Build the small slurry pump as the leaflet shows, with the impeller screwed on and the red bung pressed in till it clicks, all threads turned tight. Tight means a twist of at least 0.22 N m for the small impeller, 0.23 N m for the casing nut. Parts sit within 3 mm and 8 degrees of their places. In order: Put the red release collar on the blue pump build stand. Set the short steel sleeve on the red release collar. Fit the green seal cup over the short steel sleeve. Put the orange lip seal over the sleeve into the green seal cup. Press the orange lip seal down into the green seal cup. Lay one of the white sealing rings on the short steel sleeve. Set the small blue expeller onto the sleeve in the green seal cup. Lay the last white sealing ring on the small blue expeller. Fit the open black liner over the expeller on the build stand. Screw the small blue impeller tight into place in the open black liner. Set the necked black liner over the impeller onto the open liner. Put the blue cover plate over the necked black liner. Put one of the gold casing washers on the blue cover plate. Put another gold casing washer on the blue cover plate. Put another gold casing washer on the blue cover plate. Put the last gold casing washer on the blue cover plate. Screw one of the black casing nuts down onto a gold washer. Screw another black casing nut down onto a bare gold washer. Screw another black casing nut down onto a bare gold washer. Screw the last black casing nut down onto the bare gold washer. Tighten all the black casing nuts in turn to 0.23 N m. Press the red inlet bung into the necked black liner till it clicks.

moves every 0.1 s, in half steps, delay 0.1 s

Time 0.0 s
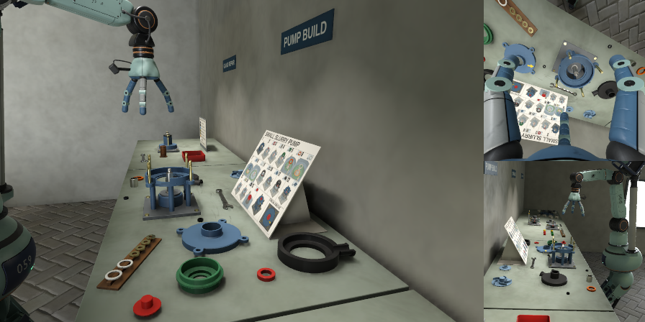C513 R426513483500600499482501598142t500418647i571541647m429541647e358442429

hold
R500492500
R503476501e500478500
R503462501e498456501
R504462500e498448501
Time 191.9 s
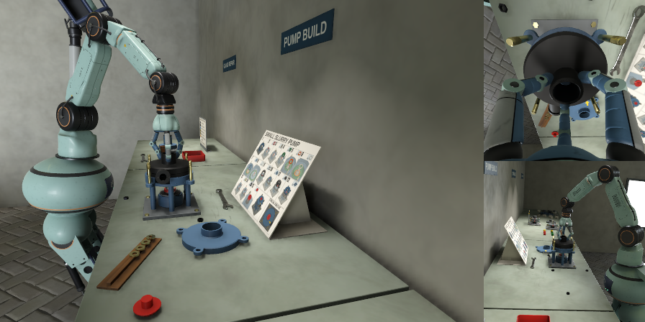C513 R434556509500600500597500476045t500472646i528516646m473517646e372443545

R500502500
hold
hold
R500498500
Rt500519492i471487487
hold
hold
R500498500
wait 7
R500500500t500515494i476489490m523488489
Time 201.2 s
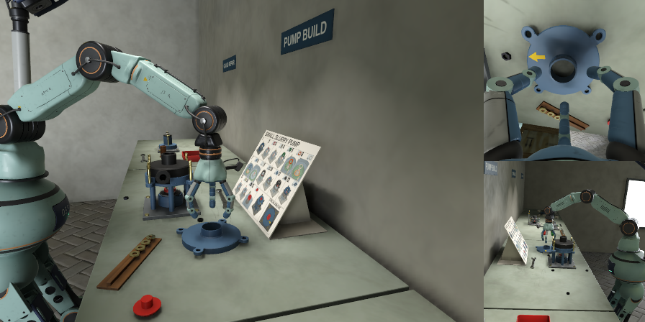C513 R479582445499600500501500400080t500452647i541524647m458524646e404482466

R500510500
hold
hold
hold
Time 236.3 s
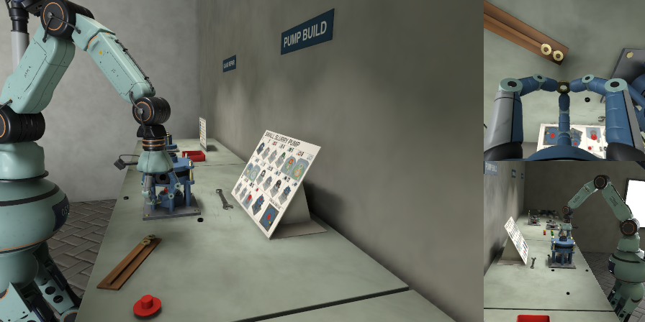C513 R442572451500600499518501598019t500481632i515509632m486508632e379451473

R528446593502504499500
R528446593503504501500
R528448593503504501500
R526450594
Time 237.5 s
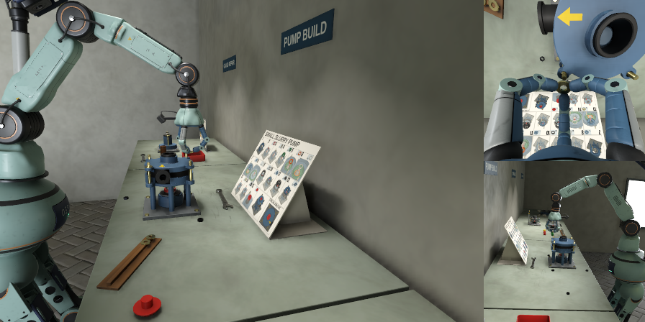C513 R456550497500600500524501597019t500481632i515508632m486508632e378449491

hold
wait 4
R499502498t500505497i495494496m505496497
R501506497t500508495i491492493m508494494
R501510497
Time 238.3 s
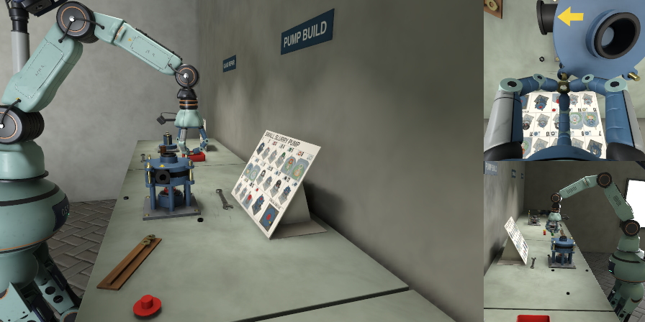C513 R456551497500600500524500597019t500480632i515508632m486508632e378449490

R501510497
R500510500
R500512500
R500512500
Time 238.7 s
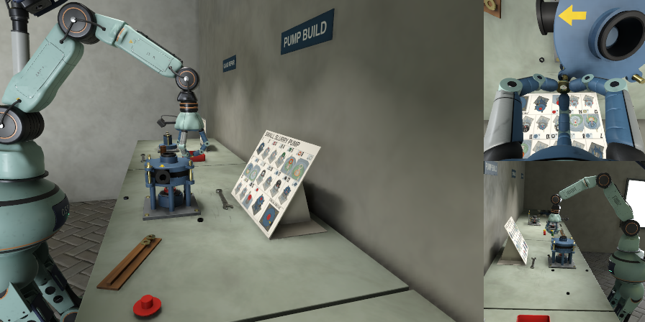C513 R456553496500600500524500597019t500480632i515508632m486508632e379450490

R500512500
R500508500
R500506500
hold
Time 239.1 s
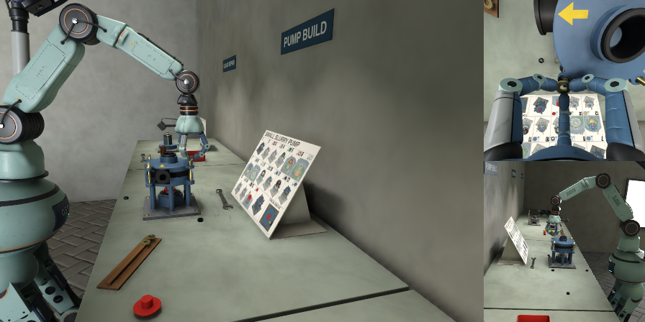C513 R456555496500600500524500597019t500480632i515508632m486508632e380451490

R498502501
R498502501
R500504500
hold
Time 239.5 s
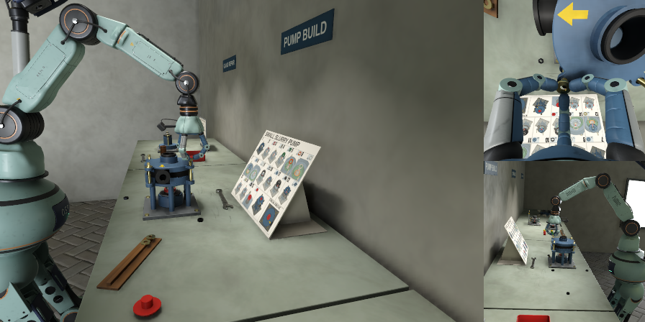C513 R456556496500600500524500597019t500480632i515508632m486508632e380451491

R500502500
R500502500
R500504500
R500506500
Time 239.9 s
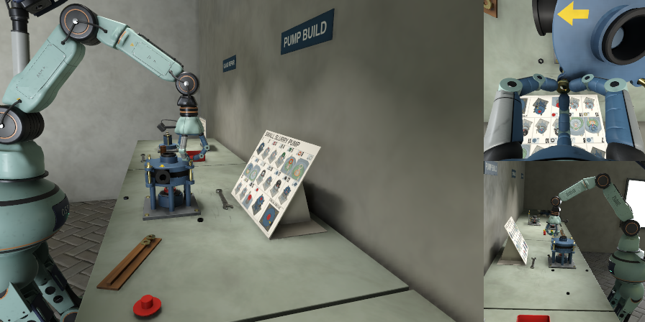C513 R456556496500600500524500597019t500480632i515508632m486508632e380451491

R500500500t500509494m507494495
hold
hold
hold
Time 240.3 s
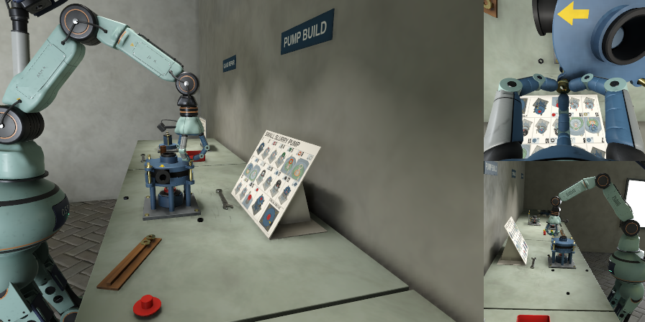C513 R456556496500600500524500597019t500480632i516507632m486507632e380451490

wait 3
R498500501
R498502501
R497502499
R499502498
R501502497
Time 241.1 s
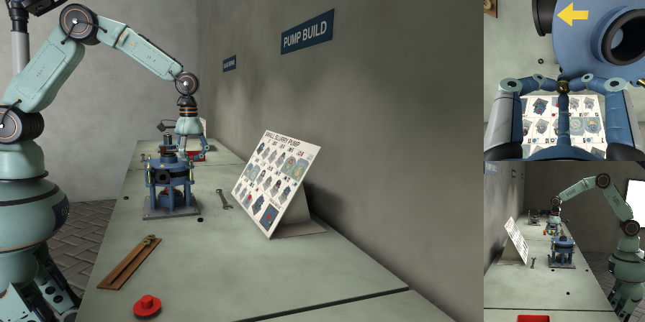C513 R456556496500600500524500597019t500480632i516507632m486507632e380451490

R503502496
R504502498
R504502500
R504502503
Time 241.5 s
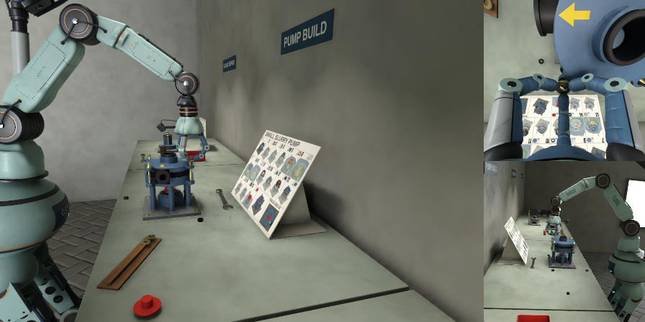C513 R456556496500600500524500597019t500480632i516507632m486507632e380451490

hold
R501502502
R500502504i491495494m508495495
hold
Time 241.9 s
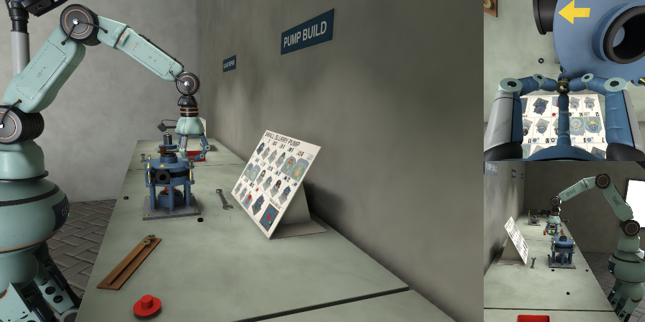C513 R456556496500600500524500597019t500480632i516507632m486507632e380451491

R497500504
R496502502
R497502499
R498500496
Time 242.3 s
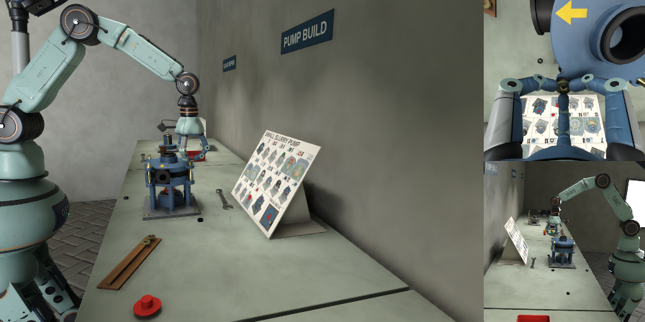C513 R456557497500600500524500597019t500481632i515508632m485507633e380451491

R498500496
Ri491494494m510494493
hold
hold
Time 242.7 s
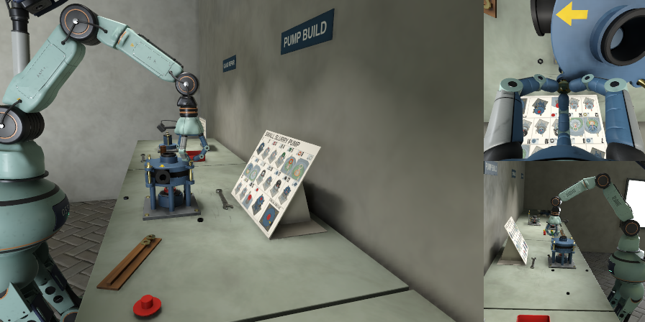C513 R456557497500600500524500597019t500482631i515508632m485507633e380451491

hold
R500500500
R500502500
R500506500
R500510500
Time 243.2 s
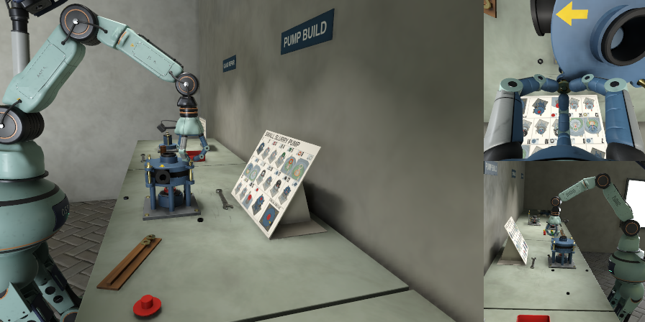C513 R456557497500600500524500597019t500482632i515508632m485507633e380451491

R500512500
R500510500
R500510500
R500510500
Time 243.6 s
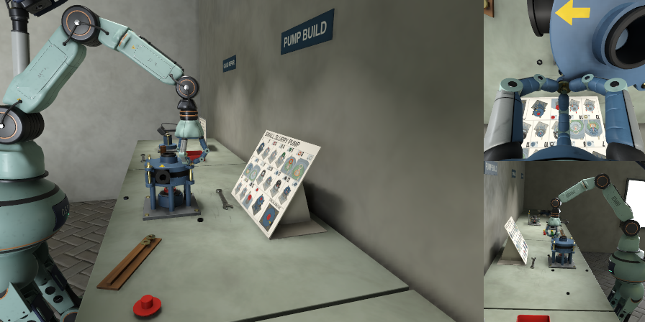C513 R456560497500600500524500597019t500482632i515508632m485507633e381452491

hold
hold
Rt500505497i493496496m508496495
Rt500502499i498499499m502499499
Rt500499500i501501500m499501500
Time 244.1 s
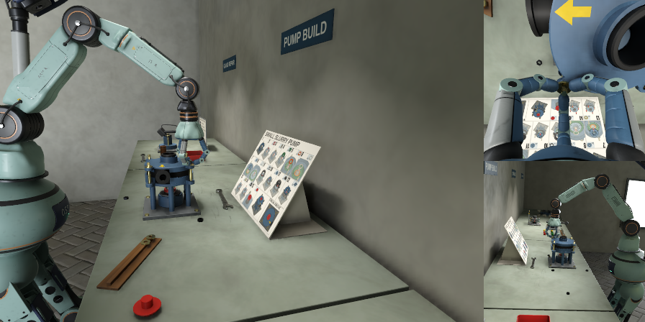C513 R456560497500600500524500597019t500482632i515508632m485508633e381452491

Rt500496500i503502500m497502500
Rt500494500i505503500m494504500
Rt500494500i506504500m492505500
Rt500496501m495504500
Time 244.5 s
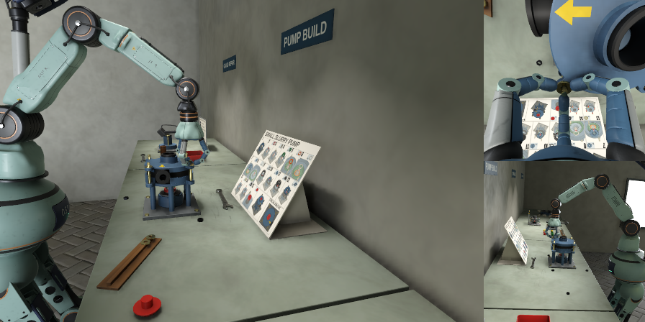C513 R456560497500600500524500597027t500477632i519510632m482510633e381452491

hold
hold
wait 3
R500498500
R500494500
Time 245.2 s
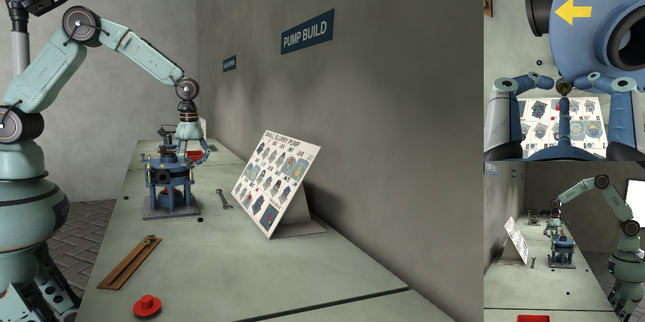C513 R456560497500600500524500597035t500474633i522512632m478513633e381452491

R500486500
R500478500
R497474493
R490478469500498500500
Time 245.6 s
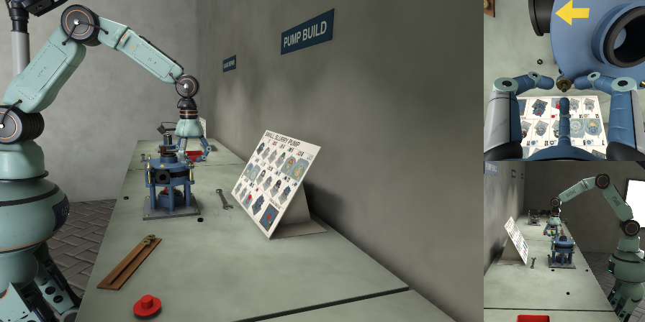C513 R456557497500600500524500597035t500474633i522512632m478513633e379450490

R483486444
R476506421500498500500
R472526412500496500500
R471538410500496500500
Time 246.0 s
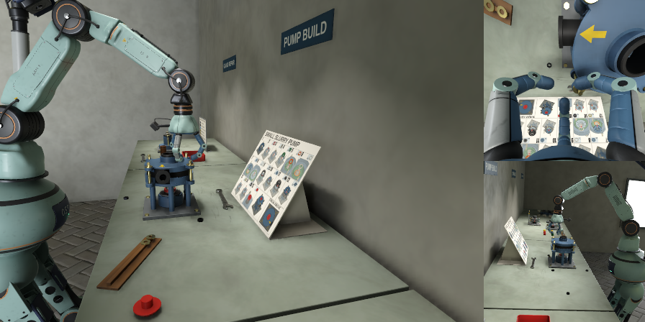C513 R451556483500600500522500597035t500474633i522512632m478513633e376448484

R472542412499496498500
R473546413497496499500
R472548412498496501500
R473550413498496501500
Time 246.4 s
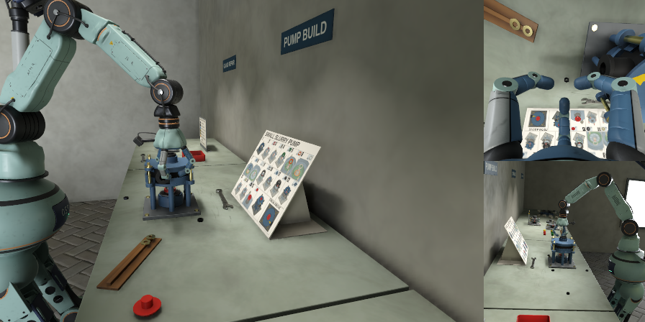C513 R445565464501600500519500598035t500474633i522512632m478513633e377449476

R474550415500496500500
R474552415500496500500
R475554417497496499500
R476556425497496499500
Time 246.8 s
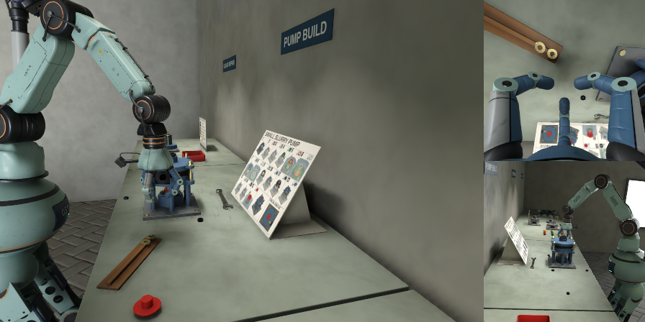C513 R439577445500600501516499599035t500474633i522512632m478513633e381454466

R480556439
R487550458498498501500
R493544475
R498532490
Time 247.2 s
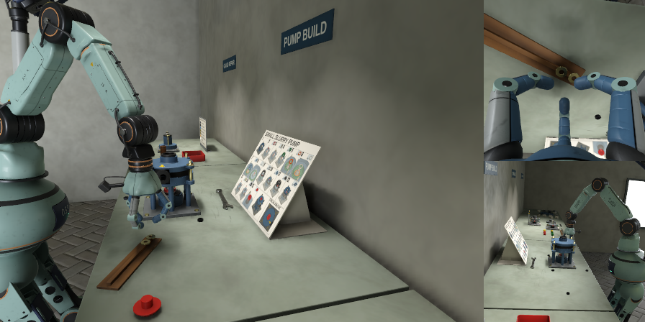C513 R435587434500600500514499599035t500474633i522512632m478513633e384458460

R499518498
R500508500
hold
hold
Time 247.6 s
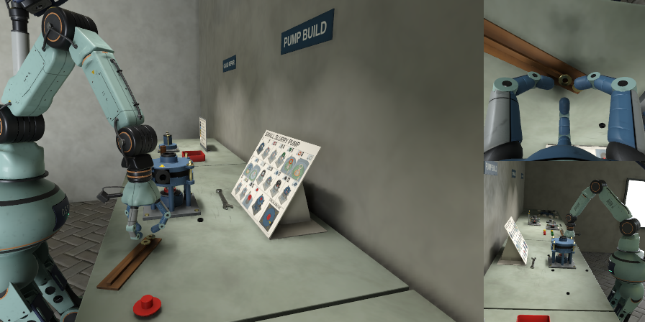C513 R435592432500600500514500599035t500474633i522512632m478513633e386461459

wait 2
R504508503
R506518504500498500500
R505530502
R503534501
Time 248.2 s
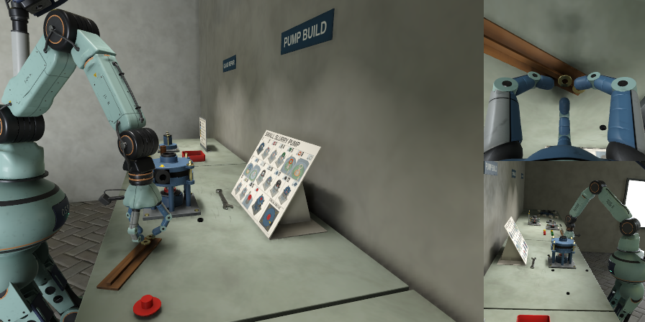C513 R435596433500600500513500599035t500474633i522512632m478513633e389464458

R501526502
R498516501
R500508500
R500504500
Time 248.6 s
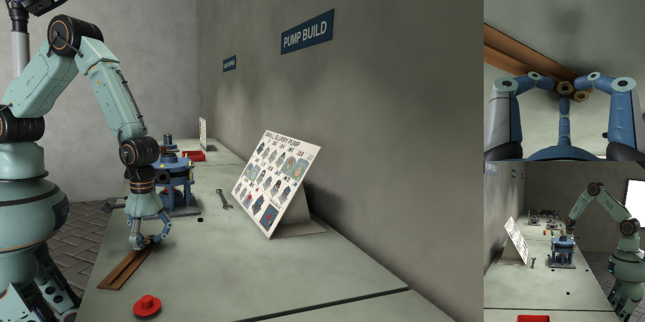C513 R436600433500600500513500599035t500475632i522512632m478513633e390466457

Rt500500501
hold
Rt500505501i496498501m505497500
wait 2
Rt500503501i495498500m505497500
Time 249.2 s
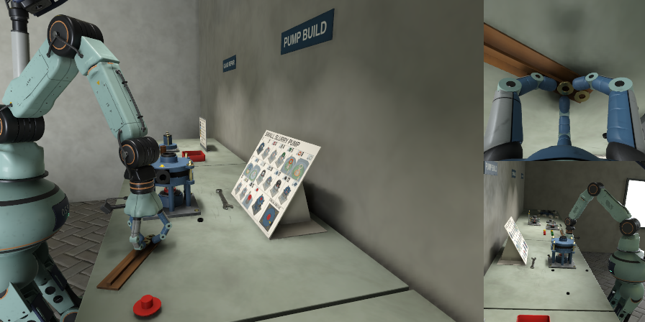C513 R436600433500600500513500599026t500479632i519510633m482510633e390466457

Ri495497500m505497500
Rt500502501i495497500m505497500
Rt500503500i499500499m501500499
Rt500500499i497499497m503498497
Rt500502498i495497496m505497496
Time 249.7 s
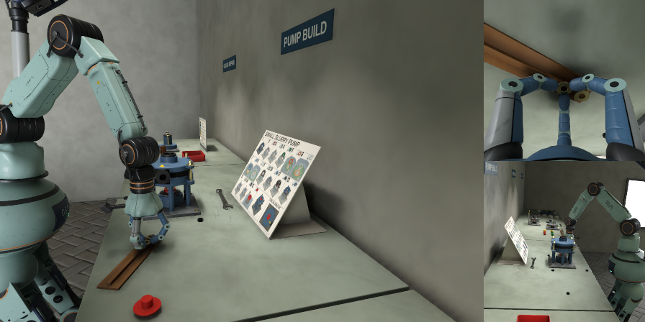C513 R436600433500600500513500599020t500481632i516509634m485509634e390466457

Rt500501499
hold
hold
R500496500
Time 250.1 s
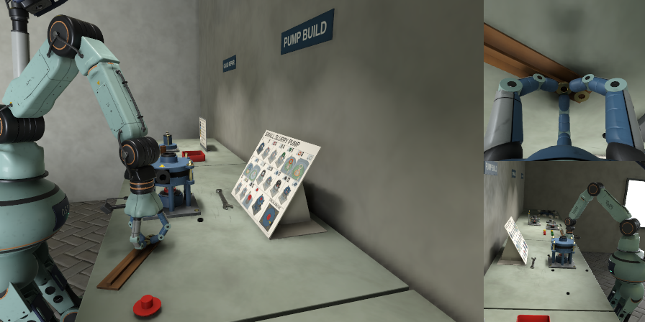C513 R436600433500600500513500599019t500481632i515508632m486508632e390466457

R500490500
R500478500
R498466501
R498446505501494502500
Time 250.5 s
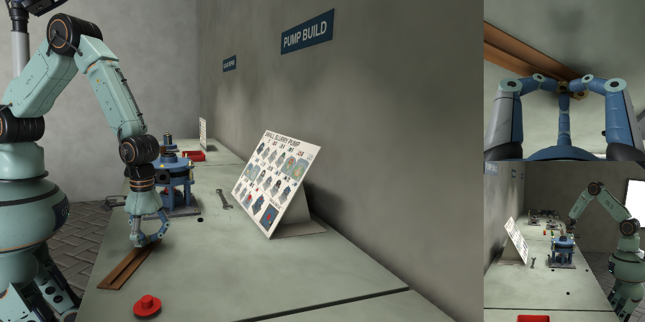C513 R436597433500600500513500599019t500480632i515508632m486508632e389464458

R496428511501488502500t500503498i497498499m503498499
R495414522500486500500
R490406536500484500500
R486408551500482500500
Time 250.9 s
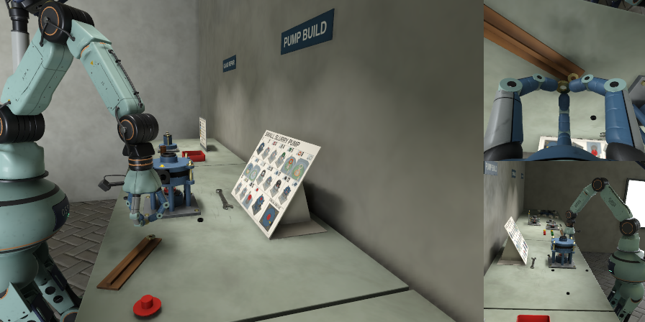C513 R435580436500600500504500600019t500480632i515508632m486508633e379452465

R484414560500482500500
R481428573503482501500
R478438581503482501500
R475448589501482502500
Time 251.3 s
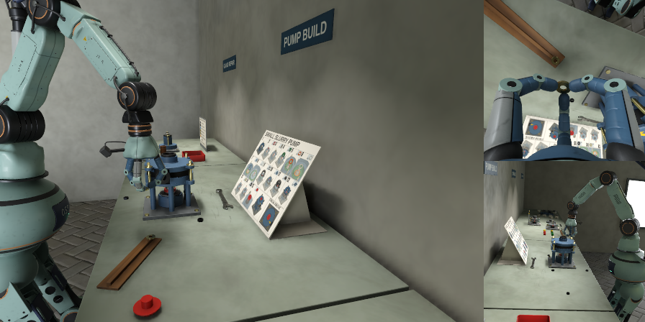C513 R431562451501600500490500600019t500480632i515508633m486508633e366442475

R475456593501484502500
R475460598501482502500
R474462596502482499500t500503498i498497498
R475462598502482499500
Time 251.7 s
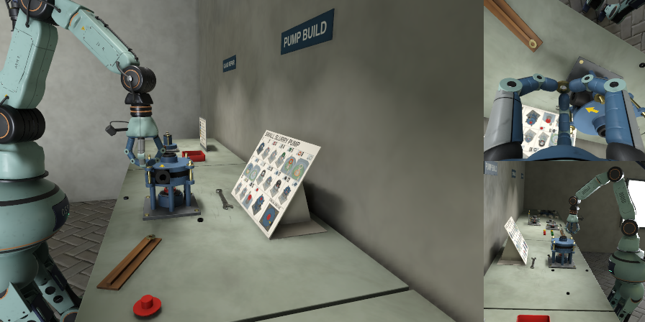C513 R427553469500600500479500598019t500480632i515508633m486508633e358438482

R474464596501484502500
R476464595501484502500
R477466597503482501500
R474472600503482501500
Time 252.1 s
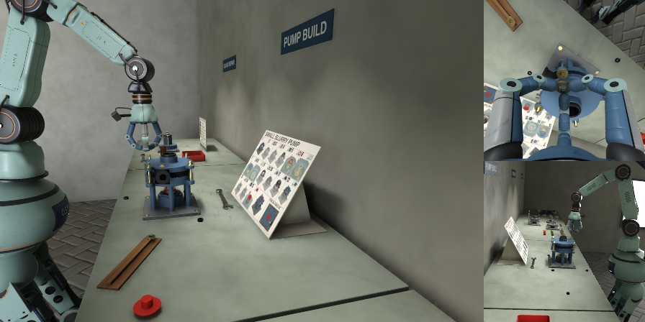C513 R420544493501600499465501594019t500480632i515508632m486508633e346434488

R474480600503484501500
R477498597503484501500
R480520584503484501500
R487538557503488501500
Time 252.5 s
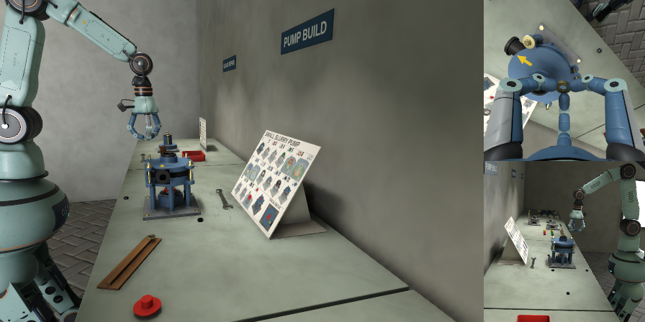C513 R415541514501600500453501588019t500480632i515508632m486508633e344433491

R495546527503492501500
R499538507t500504497i498497499m502497498
R501524502500500500500
hold
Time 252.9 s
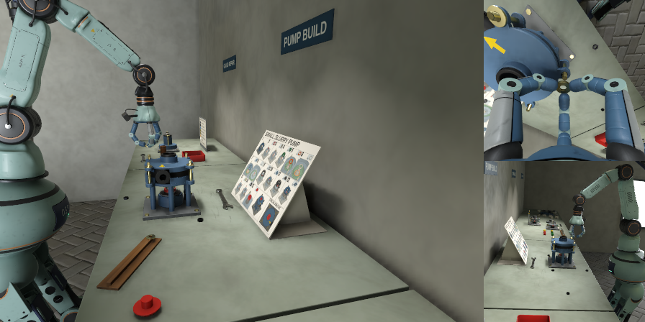C513 R414550519500600501449500586019t500480632i515508633m486507633e349435494

hold
R500500500
hold
hold
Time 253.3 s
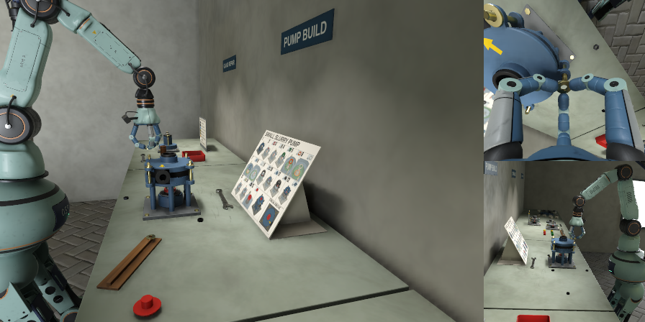C513 R414550520500600500449500586019t500481631i516508633m486507633e349435494

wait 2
R500502500t500504498i493495495m506497496
R502506504t500507496i490493492m509495493
R502508504
R502510504
R500512500
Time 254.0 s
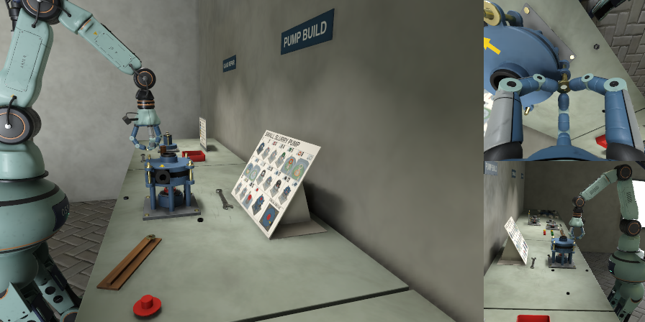C513 R414552520500600500449500586019t500481631i516507633m486507632e350435494

R500512500
R500510500
R500510500
R500508500
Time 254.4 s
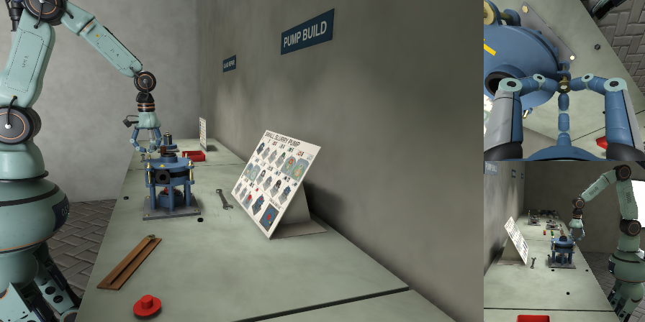C513 R414554520500600500449500586019t500481631i516507633m486507632e351436495

R500506500
hold
R500502500
R500502500
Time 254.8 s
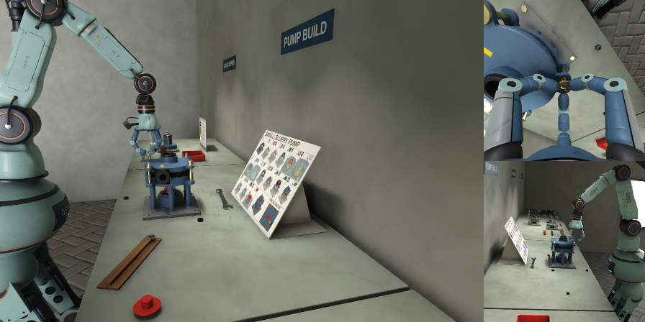C513 R414555520500600500449500586019t500481631i516507633m486507632e352436495

R500502500
R500504500
hold
R500500500
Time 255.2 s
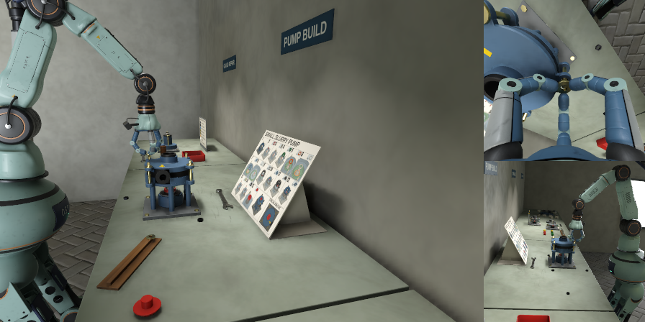C513 R414556520500600500449500586019t500481631i516507633m486507632e352436495

Rt500507497i489494492m509495494
hold
hold
hold
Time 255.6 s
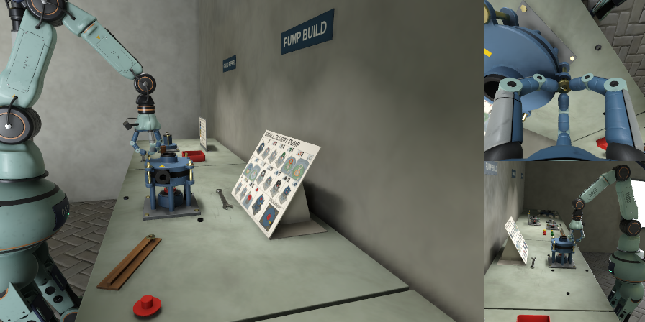C513 R414556520500600500449500586019t500481632i516507633m486507632e352436495

hold
hold
R499500498
R497500499
R499502498
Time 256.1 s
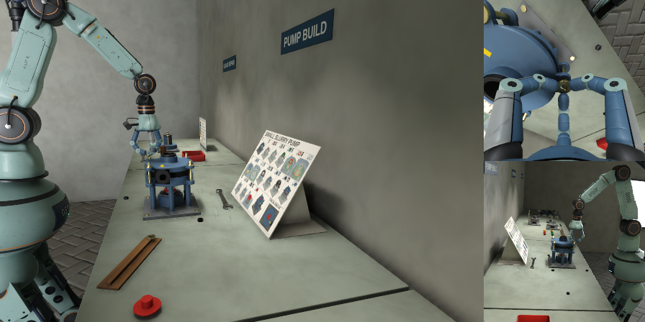C513 R414556520500600500449500586019t500481632i516507633m486507632e352436495

R501502497
hold
R504502498
hold
R504502498
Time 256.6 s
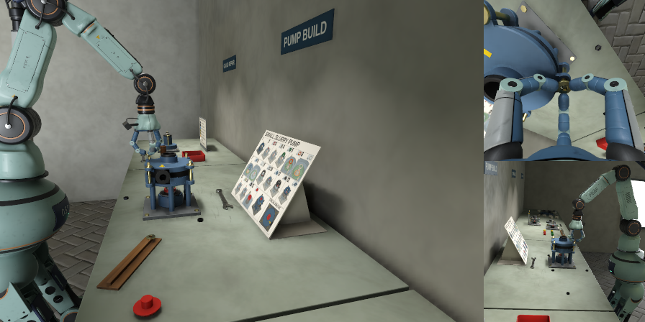C513 R414556520500600500449500586019t500481632i516508633m486507632e352436495

R504502500
R503502501
R504502503
R502502504
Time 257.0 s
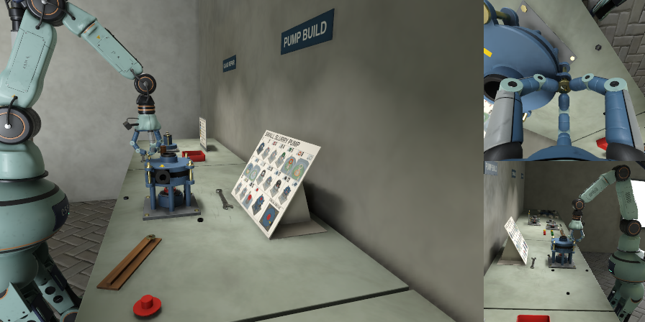C513 R414556520500600500449500586019t500481632i516508633m486507632e352436495

R499500503t500507495i488494491m509496494
R498500501
R497502499
hold
